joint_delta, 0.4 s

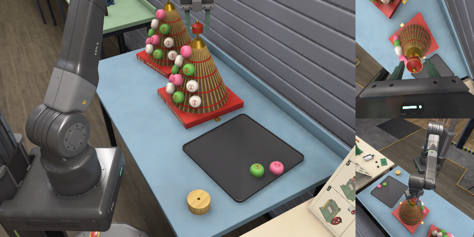R joints -62 44 53 0 83 152, 408 515 330, 0 0 -100, 100 0 0, 55. Torso joints 506. Base. Camera 434 -615 864, -8 76 -65, 100 6 -6

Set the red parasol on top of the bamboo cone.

R427474540330468436500 B500500500
